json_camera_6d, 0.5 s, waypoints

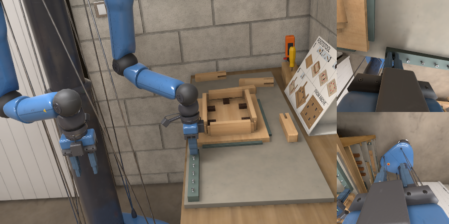R -243 173 1049, 14 89 44, -99 17 -3, 40. L 92 138 1276, 13 89 44, -8 45 -89, 8. Base. Camera 753, -13 -89 -44
{"right": {"position": [-0.243, 0.173, 1.049], "rotation": [0.101, 0.429, -0.898, -0.986, 0.167, -0.031], "gripper": 0.040}, "left": {"position": [0.092, 0.138, 1.276], "rotation": [0.988, -0.084, -0.126, -0.075, 0.452, -0.889], "gripper": 0.008}, "base": [0.000, 0.000, 0.000]}

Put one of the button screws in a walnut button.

{"right": {"position": [-0.243, 0.173, 1.049], "rotation": [0.104, 0.429, -0.897, -0.986, 0.166, -0.035], "gripper": 0.040}, "left": {"position": [0.094, 0.085, 1.258], "rotation": [0.988, -0.074, -0.133, -0.086, 0.448, -0.890], "gripper": 0.000}, "base": [0.000, 0.001, 0.000]}
